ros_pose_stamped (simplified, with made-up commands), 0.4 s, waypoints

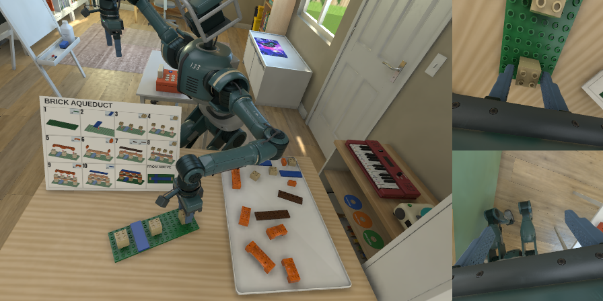R 359 -211 1074, 0 0 -100, 0 -100 0, 110. L 399 521 844, -1 -2 -100, -10 -100 2, 42. Base. Camera 645 894 1526, -52 -54 -66, -80 57 17
right_pose: {position: {x: 0.3592, y: -0.2111, z: 1.0745}, orientation: {x: 1.000, y: 0.000, z: 0.000, w: 0.000}}
right_gripper: {position: 0.1100}
left_pose: {position: {x: 0.3991, y: 0.5213, z: 0.8445}, orientation: {x: 0.999, y: -0.049, z: -0.003, w: 0.008}}
left_gripper: {position: 0.0424}
base: {forward: 0.0000, left: 0.0000, turn_left: 0.000}

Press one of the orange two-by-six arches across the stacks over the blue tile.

right_pose: {position: {x: 0.3591, y: -0.2111, z: 1.0743}, orientation: {x: 1.000, y: 0.000, z: 0.000, w: 0.000}}
left_pose: {position: {x: 0.3852, y: 0.5447, z: 0.8807}, orientation: {x: 0.992, y: -0.125, z: -0.003, w: 0.007}}
base: {forward: -0.0001, left: 0.0000, turn_left: 0.000}
